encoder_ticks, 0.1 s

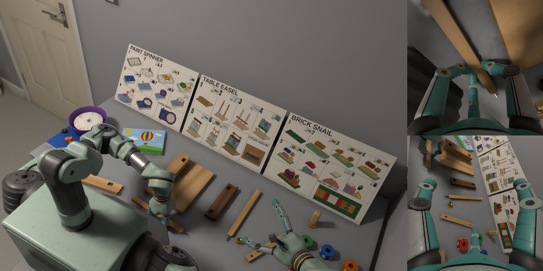R joints 42 113 -67 121 -10 40 143, 359 -382 244, 58 70 -41, 80 -56 19, 142, tips 0 -82 147, 71 41 147, -71 41 147. L joints 72 12 -95 117 -145 110 63, 341 -14 16, 0 0 -100, 99 -13 0, 13, tips 0 21 147, 7 -10 143, -7 -10 143. Torso joints 355. Camera -224 -400 1129, 65 29 -70, 46 -88 7
2520,3334,1285,3430,1938,2506,3671,142,0,-82,147,71,41,147,-71,41,147,2865,2185,966,3374,394,3294,2763,13,0,21,147,7,-10,143,-7,-10,143,355

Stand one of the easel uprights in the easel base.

2521,3334,1284,3430,1939,2506,3671,142,0,-82,147,71,41,147,-71,41,147,2911,2182,1000,3403,436,3331,2767,0,0,1,137,5,4,137,-4,4,138,355
